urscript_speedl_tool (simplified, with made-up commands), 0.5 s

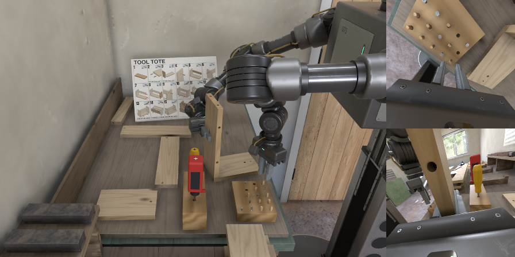R 73 564 899, 28 -1 -96, -96 0 -28, 18. L 244 641 794, 0 100 0, -49 0 87, 23. Base. Camera 741, 0 51 86, 100 -1 0

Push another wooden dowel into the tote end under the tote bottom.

right: speedl(in_tool([0.000, 0.000, 0.000, 0.00, 0.00, 0.00]), a=5)
right: rq_move(255)
left: speedl(in_tool([0.001, 0.000, 0.052, 0.00, 0.00, 0.00]), a=5)
left: rq_move(202)
set_base([0.000, 0.000, 0.000])
